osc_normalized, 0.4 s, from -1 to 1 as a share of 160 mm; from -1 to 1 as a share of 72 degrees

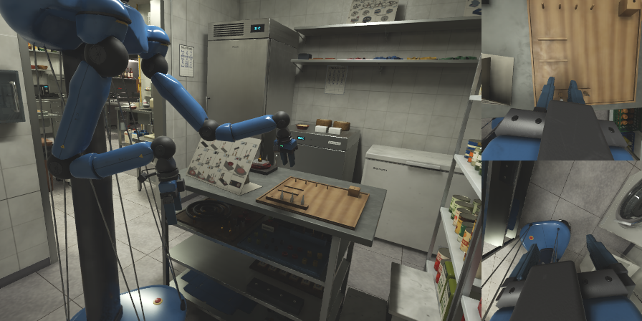R 269 -215 963, 15 0 -99, 8 -100 1, 94. L 703 197 1047, 28 30 -91, 74 -68 1, 30. Base. Camera 476 -1047 1383, 0 96 -26, 100 1 5

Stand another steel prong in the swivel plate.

[0.000, 0.000, 0.000, 0.000, 0.000, 0.000, -1.00, -0.114, -0.261, -0.410, 0.002, 0.006, -0.040, 0.37, 0.000, 0.000, 0.000]
